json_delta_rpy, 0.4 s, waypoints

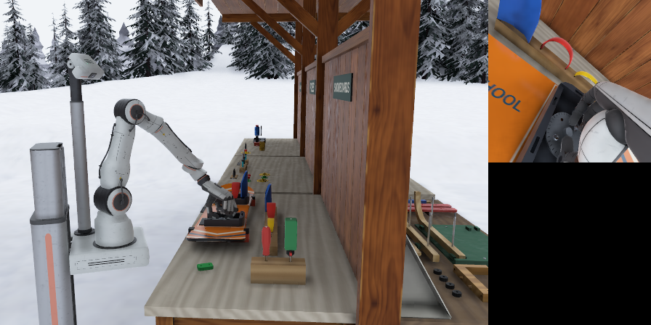R 544 147 63, -4 -7 -100, 90 -43 0, 12, tips 24 43 154, 25 91 156, 9 62 106, -14 57 94, -30 56 85. Base. Camera 46 -1780 677, 30 94 -17, 95 -30 0

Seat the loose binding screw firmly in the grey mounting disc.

{"arm": {"position": {"x": 0.0, "y": 0.3, "z": 0.3}, "rotation": {"roll": -0.4, "pitch": 0.1, "yaw": 0.1}, "grip": 0.02, "thumb": {"thumb_x": 0.0, "thumb_y": 7.9, "thumb_z": 0.0}, "index": {"index_x": 0.0, "index_y": -5.0, "index_z": 0.0}, "middle": {"middle_x": -0.6, "middle_y": -0.2, "middle_z": -0.6}, "ring": {"ring_x": -0.1, "ring_y": 0.0, "ring_z": -0.9}, "little": {"little_x": 0.4, "little_y": 0.0, "little_z": 0.2}}, "base": {"forward": 0.0, "left": 0.3, "turn_left": 0.0}}
